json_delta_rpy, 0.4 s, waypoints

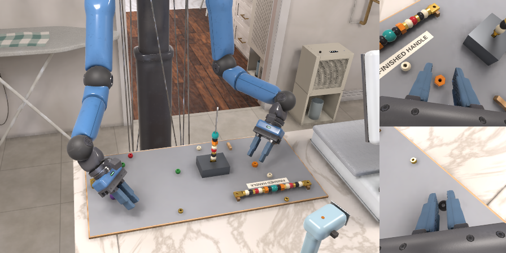R 660 -211 60, 41 57 -71, 81 -58 0, 17. L 525 250 55, 41 -57 -71, -81 -59 0, 37. Base. Camera 1511 -282 921, -79 23 -57, 25 97 3

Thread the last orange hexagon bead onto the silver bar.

{"right": {"position": {"x": -40.3, "y": 60.6, "z": 68.5}, "rotation": {"roll": 0.3, "pitch": -0.2, "yaw": 1.0}, "grip": 0.13}, "left": {"position": {"x": -0.5, "y": 0.5, "z": 0.2}}, "base": {"forward": 0.0, "left": -0.2, "turn_left": 0.0}}
